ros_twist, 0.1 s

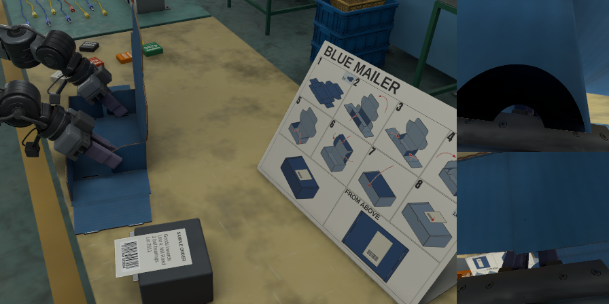R 614 -123 898, 70 3 -72, -4 100 0, 19. L 629 108 871, 56 1 -83, -2 100 0, 7. Base. Camera 691 -920 1489, 16 78 -60, 98 -20 0

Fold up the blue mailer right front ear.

right_twist: {linear: {x: -0.046, y: -0.002, z: 0.126}, angular: {x: 0.04, y: 0.11, z: 0.00}}
right_gripper: {position: 0.019}
left_twist: {linear: {x: 0.000, y: 0.000, z: 0.000}, angular: {x: 0.00, y: 0.00, z: 0.00}}
left_gripper: {position: 0.000}
cmd_vel: {linear: {x: 0.000, y: 0.000}, angular: {z: 0.00}}
